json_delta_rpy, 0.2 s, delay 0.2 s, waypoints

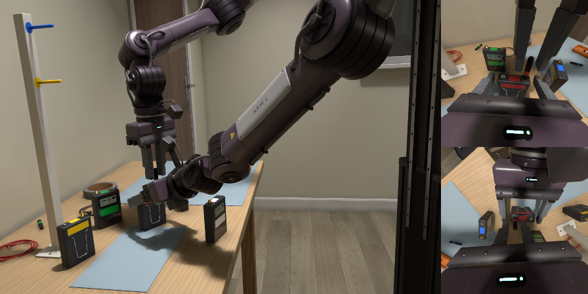R 490 -153 909, 0 0 -100, 67 75 0, 26. L 506 -140 857, 59 -70 -40, -76 -65 0, 84. Base. Camera 400 689 1145, -7 -97 -22, -99 9 -6

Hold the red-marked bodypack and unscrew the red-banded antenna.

{"right": {"position": {"x": 0.5, "y": 0.9, "z": -3.5}, "rotation": {"roll": 0.0, "pitch": -0.2, "yaw": -1.1}}, "left": {"position": {"x": 0.0, "y": 0.0, "z": -3.3}, "rotation": {"roll": 0.5, "pitch": 0.0, "yaw": 0.9}, "grip": 0.40}, "base": {"forward": 0.3, "left": -0.4, "turn_left": 0.0}}
